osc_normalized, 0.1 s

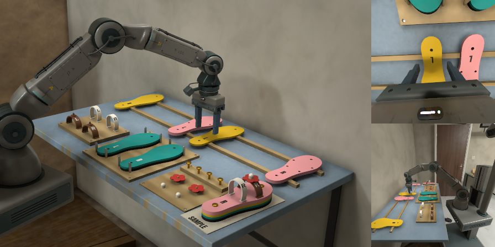R 599 -319 57, -1 0 -100, 17 99 0, 70. Base. Camera -775 -1236 719, 75 55 -37, 60 -80 3

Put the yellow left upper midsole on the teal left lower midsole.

[0.002, 0.000, -0.021, 0.000, 0.000, 0.000, -0.28, 0.000, 0.000, 0.000]
